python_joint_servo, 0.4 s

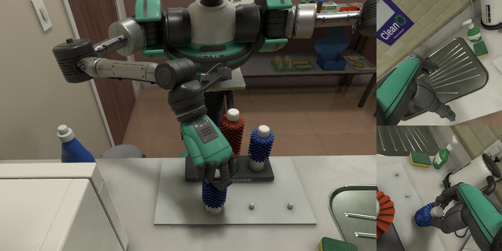R joints 101 38 -82 94 -104 66 -151, 585 -60 136, -1 1 -100, 87 49 -1, 20, tips 14 29 125, 24 64 126, 6 64 125, -10 40 62, -21 39 56. L joints 110 67 -61 94 81 -96 25, 518 354 322, 0 0 -100, -100 0 0, 96, tips 15 12 123, 21 -106 124, 4 -106 125, -13 -107 122, -28 -104 102. Torso joints 227. Camera 909 -119 546, -76 2 -64, 6 100 -4
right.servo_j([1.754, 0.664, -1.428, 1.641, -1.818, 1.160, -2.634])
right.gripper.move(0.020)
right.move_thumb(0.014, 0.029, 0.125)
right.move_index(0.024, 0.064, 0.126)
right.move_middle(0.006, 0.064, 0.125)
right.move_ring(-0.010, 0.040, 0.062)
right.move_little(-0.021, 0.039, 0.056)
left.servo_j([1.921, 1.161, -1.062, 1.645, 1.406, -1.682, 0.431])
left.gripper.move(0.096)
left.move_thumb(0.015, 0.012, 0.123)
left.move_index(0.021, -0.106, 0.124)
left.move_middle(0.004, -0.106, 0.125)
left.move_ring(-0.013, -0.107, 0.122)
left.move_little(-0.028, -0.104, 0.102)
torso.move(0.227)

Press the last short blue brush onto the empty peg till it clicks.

right.servo_j([1.773, 0.661, -1.416, 1.635, -1.801, 1.182, -2.640])
right.gripper.move(0.005)
right.move_thumb(0.015, 0.035, 0.123)
right.move_index(0.024, 0.061, 0.125)
right.move_middle(0.006, 0.062, 0.124)
right.move_ring(-0.010, 0.041, 0.061)
right.move_little(-0.021, 0.040, 0.055)
left.servo_j([1.921, 1.161, -1.061, 1.646, 1.407, -1.682, 0.432])
